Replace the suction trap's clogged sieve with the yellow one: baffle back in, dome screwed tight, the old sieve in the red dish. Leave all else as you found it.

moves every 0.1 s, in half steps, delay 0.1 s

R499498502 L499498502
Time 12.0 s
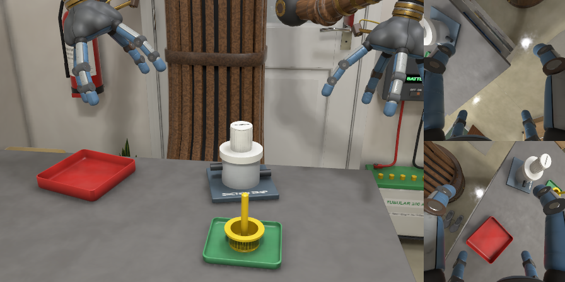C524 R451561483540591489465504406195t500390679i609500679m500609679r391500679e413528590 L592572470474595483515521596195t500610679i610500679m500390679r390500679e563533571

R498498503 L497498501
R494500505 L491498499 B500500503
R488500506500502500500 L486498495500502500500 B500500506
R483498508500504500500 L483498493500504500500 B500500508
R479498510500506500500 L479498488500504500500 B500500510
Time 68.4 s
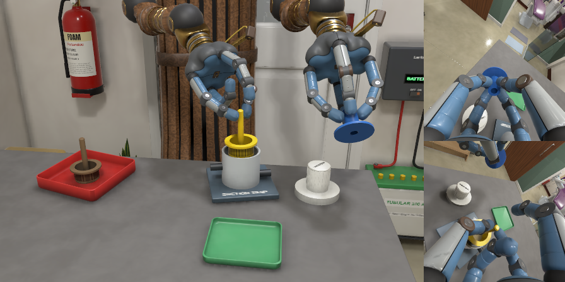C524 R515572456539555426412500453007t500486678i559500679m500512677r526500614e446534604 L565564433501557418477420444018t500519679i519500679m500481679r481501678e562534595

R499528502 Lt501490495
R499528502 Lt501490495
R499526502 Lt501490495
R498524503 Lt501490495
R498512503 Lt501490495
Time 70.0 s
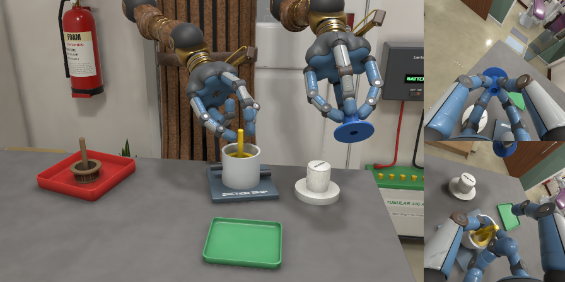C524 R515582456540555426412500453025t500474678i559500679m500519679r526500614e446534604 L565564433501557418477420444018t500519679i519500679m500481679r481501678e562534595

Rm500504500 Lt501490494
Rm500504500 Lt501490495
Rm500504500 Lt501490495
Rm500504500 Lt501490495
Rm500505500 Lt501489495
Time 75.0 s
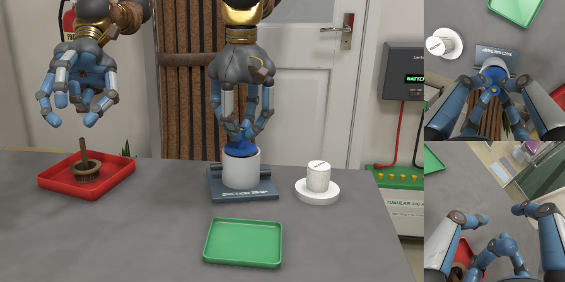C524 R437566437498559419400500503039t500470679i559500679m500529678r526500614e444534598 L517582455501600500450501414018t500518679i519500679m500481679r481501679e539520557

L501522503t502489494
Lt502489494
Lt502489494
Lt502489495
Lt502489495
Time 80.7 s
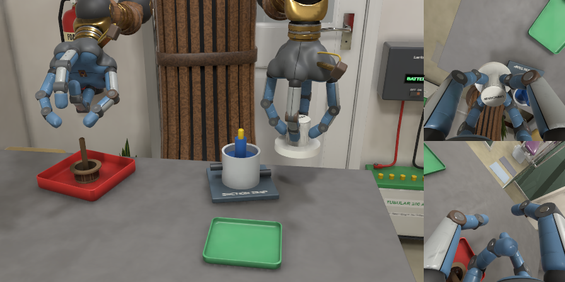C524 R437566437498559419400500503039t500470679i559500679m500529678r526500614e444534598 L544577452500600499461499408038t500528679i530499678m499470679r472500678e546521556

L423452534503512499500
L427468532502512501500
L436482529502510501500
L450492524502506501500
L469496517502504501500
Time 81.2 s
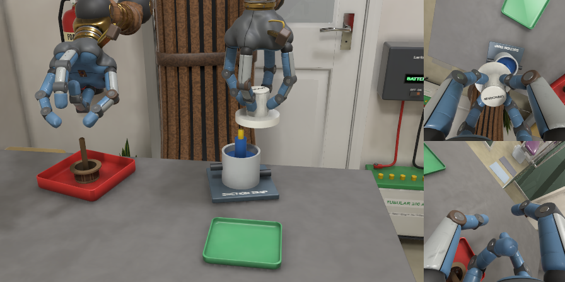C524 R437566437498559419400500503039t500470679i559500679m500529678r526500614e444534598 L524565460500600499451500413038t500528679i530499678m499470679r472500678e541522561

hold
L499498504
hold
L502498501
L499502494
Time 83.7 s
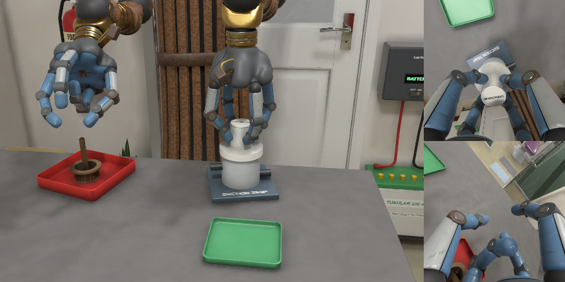C524 R437566437498559419400500503039t500470679i559500679m500529678r526500614e444534598 L517582455500600500404500471038t500527679i530499678m500470679r472500678e542520557

L501498506500602500500
L501498506500602500500
L502498504502600501500
L501498503502600501500
L501498503500600500500
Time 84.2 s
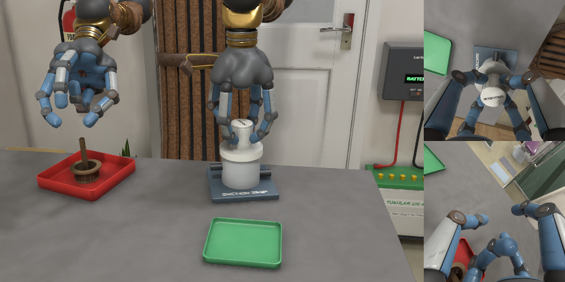C524 R437566437498559419400500503039t500470679i559500679m500529678r526500614e444534598 L517582456500600500422500563038t500527678i530499678m500470679r472499678e546521556

L501498503500600500500
L501498503500602500500
L501498503502602501500
L501498503502600501500
L501498503500600500500
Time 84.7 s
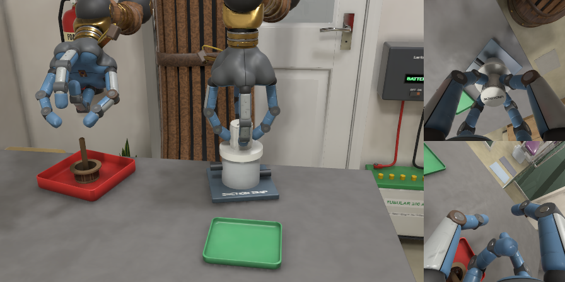C524 R437566437498559419400500503039t500470679i559500679m500529678r526500614e444534598 L517582456500600500508500600038t500527678i530499678m500470679r472500678e551521555

L501498503500600500500
L501498503500600500500
L499498502502600501500
L499498502502600501500
L498498503500600500500
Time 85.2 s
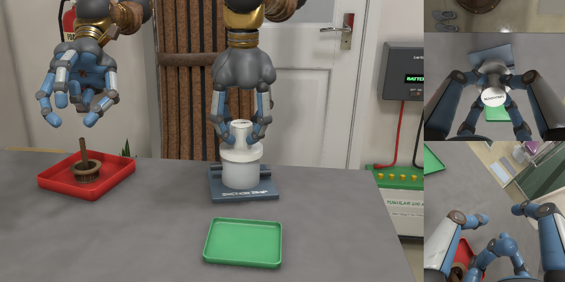C524 R437566437498559419400500503039t500470679i559500679m500529678r526500614e444534598 L517582455500600500586500551038t500527678i530499678m500470679r472500678e555520553

L498498503500600500500
L498498503500600500500
L498498503500600500500
L498498503500598500500
L499498504502588501500
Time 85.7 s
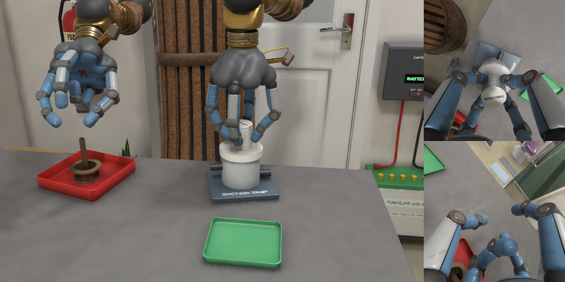C524 R437566437498559419400500503039t500470679i559500679m500529678r526500614e444534598 L517583455500600500591500459038t500528679i530500678m500470679r472500678e560519550

L499498504502572501500
L499498504500552500500
L499498504500532500500
L499498504500516500500
hold
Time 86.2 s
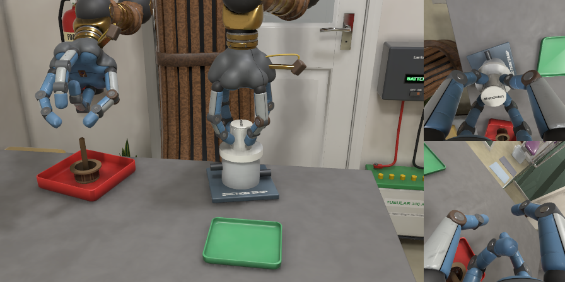C524 R437566437498559419400500503039t500470679i559500679m500529678r526500614e444534598 L517583455500600500551500414038t500528679i530500678m500470679r472500678e563518549

hold
L501498503500500500500
hold
hold
hold
L501498503500500500500
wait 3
Lt501470482i458501472m501545470r541500472
L501498503500496500500t500485493i478500489m500523489r521500489
L499498504500492500500t500501500i499500500m500501500r501500500
L499498504500492500500i501500500m500499500r499500500
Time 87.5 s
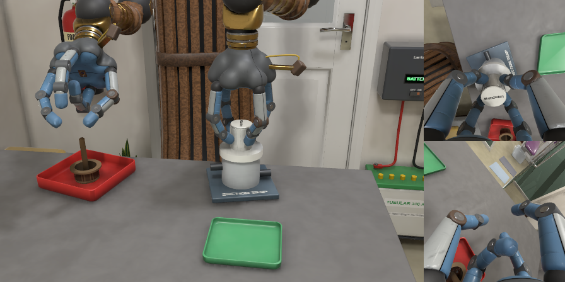C524 R437566437498559419400500503039t500470679i559500679m500529678r526500614e444534598 L517583455500600500550500413038t500528679i530500678m500470679r472500678e563518549

L499498504500492500500t500501500i501499500m500498500r499500500
L501500503500488500500t500501499i501499499m500498499r499500499
L502500504500480500500t500502499i502499499m500497499r498500499
L502498504500462500500t500506499i506499500m500495500r493500500
L501498503500444500500t500506499r492500500
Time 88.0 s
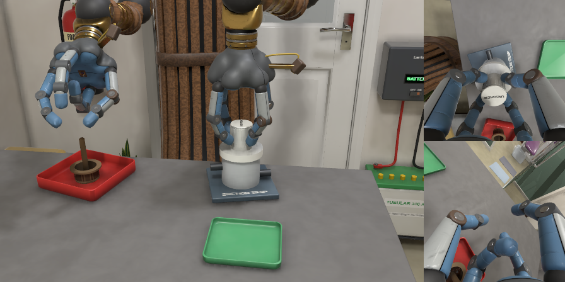C524 R437566437498559419400500503039t500470679i559500679m500529678r526500614e444534598 L517583455500600500560500420045t500532679i533500678m500467679r469500678e563518549

L501498503499424502500t500505500i503500501r494500501
L501498503500408500500t500501501r498500501
L502498504500402500500i499500500
L502498501498402499500t500499500r501500500
L501500503500404500500
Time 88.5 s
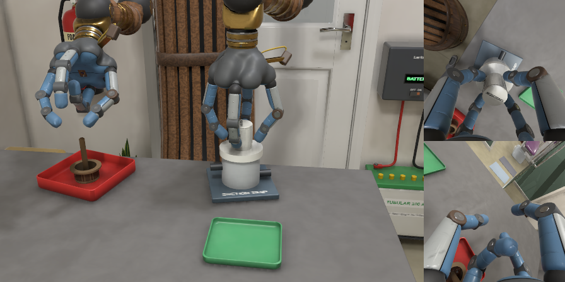C524 R437566437498559419400500503039t500470679i559500679m500529678r526500614e444534598 L517582455500600500598500482054t500537679i538500679m500463679r462500679e559519551

L501498503500404500500
L502498504500402500500
L502498501500402500500
L501498503500402500500
L501498503500402500500
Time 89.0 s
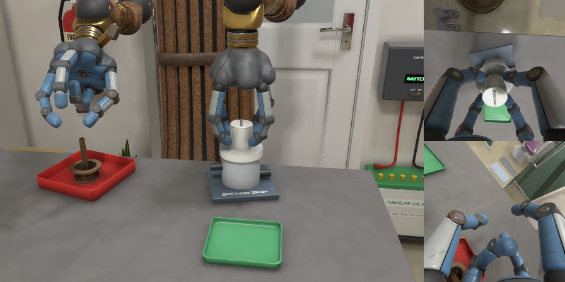C524 R437566437498559419400500503039t500470679i559500679m500529678r526500614e444534598 L517583456500600500572500569054t500537679i537500679m500463679r463500679e554520553

L501498503500404500500
L502500501498404499500
L502500501498402499500
L502498504500402500500
L502498504500404500500
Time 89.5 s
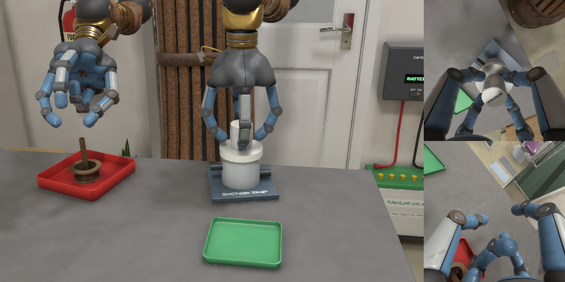C524 R437566437498559419400500503039t500470679i559500679m500529678r526500614e444534598 L517583455500600500487500599054t500537679i537500679m500463679r463500679e550521555

L501498503500404500500
L502498501500402500500
L502498501500406500500
L501498503498418499500
L501498503498434499500
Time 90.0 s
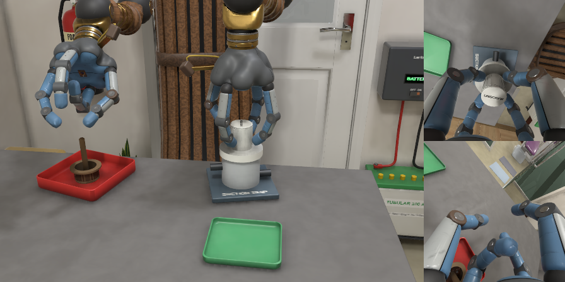C524 R437566437498559419400500503039t500470679i559500679m500529678r526500614e444534598 L517583456500600501413500549054t500537679i537500679m500463679r463500679e545520556

L502498504500452500500
L502498501500472500500
L502498501498488499500
hold
hold
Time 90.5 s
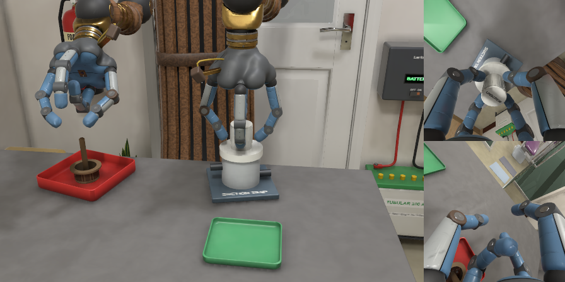C524 R437566437498559419400500503039t500470679i559500679m500529678r526500614e444534598 L517582455501600500401501511054t500537679i537500679m500463679r463500679e544520556

hold
Lt500495500i495500500m500506500r505500500
hold
Li495500500m500506500r505500500
Lt500495500i494500500m500506499r505500500
Li494500500m500501499r505500500
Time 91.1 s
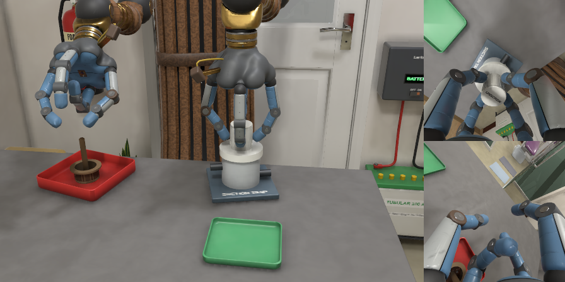C524 R437566437498559419400500503039t500470679i559500679m500529678r526500614e444534598 L517582456501600500401501511045t500532679i533500679m500468680r467500679e544521556

Lt500495500i499500500r505500500
Lt500495498i491500496m500510496r508500497
Lt500484491i474500486m500528486r525500486
Lt500478487i464501479m500537479r533501479
Li466500480
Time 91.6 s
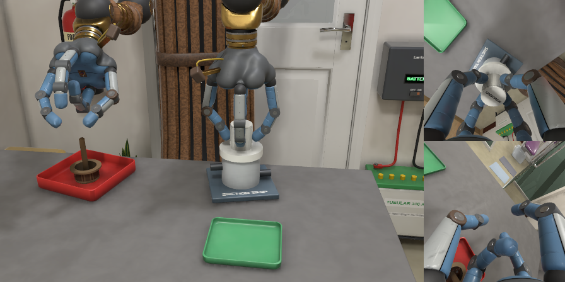C524 R437566437498559419400500503039t500470679i559500679m500529678r526500614e444534598 L517583456501600500401501511040t500529678i530500679m501470679r471500679e544521556

L501498503499512502500t500476486i463500477m499538477r535500478
L501498503499538502500t500473483i459500473m500541473r539500474
L501498503502564501500t500470481i456501469m501545469r542499470
L501498503502584501500
L501498503500596500500
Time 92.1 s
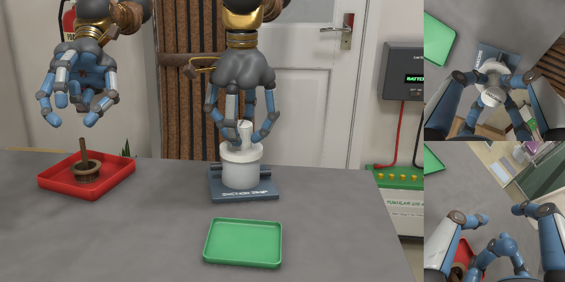C524 R437566437498559419400500503039t500470679i559500679m500529678r526500614e444534598 L517583456500600500411500545038t500528678i529499678m499470678r471500678e545521556

L501498503500600500500t500471482
L501498503500600500500
L501498503502600501500
L501498503502600501500
L501498503502600501500
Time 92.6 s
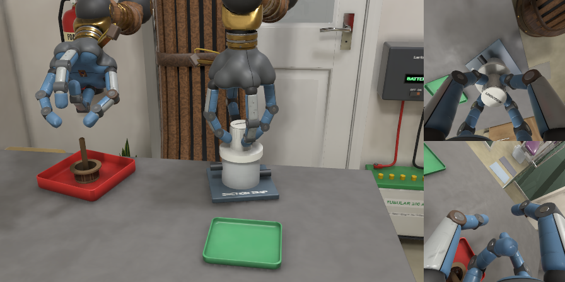C524 R437566437498559419400500503039t500470679i559500679m500529678r526500614e444534598 L517583456501600500486500599038t500528678i529499678m499470678r471500678e549521555

L501498503502602501500
L501498503500602500500
L501498503500600500500
L499498502502600501500i457502471m503545470r543497470
L499498502502600501500
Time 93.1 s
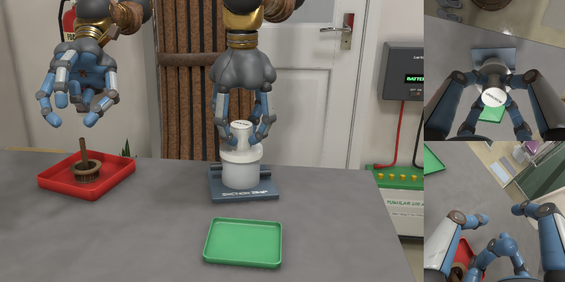C524 R437566437498559419400500503039t500470679i559500679m500529678r526500614e444534598 L517583455500600499573500568038t500528678i529499678m499470678r471501678e554521554

L499498504500600500500
L499498504500600500500
L499498504501600498500
L499498504501600498500
L499498504500600500500
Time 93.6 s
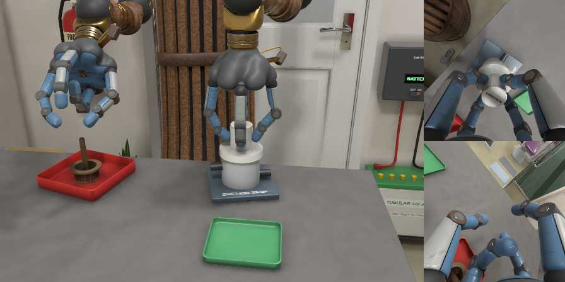C524 R437566437498559419400500503039t500470679i559500679m500529678r526500614e444534598 L517583455500600500598500478038t500528678i529499678m499471678r471500678e558520552

L499498504500594500500
L499498504500582500500
L499498504500564500500m503544470
L499498504500544500500
L499498504500526500500
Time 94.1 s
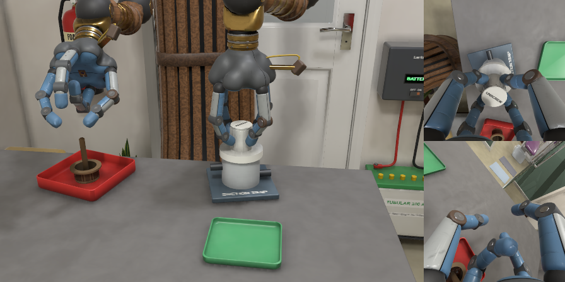C524 R437566437498559419400500503039t500470679i559500679m500529678r526500614e444534598 L517583455500600500556500417038t500529678i529500678m500471678r471500678e562519550

hold
hold
L501498503500500500500
hold
hold
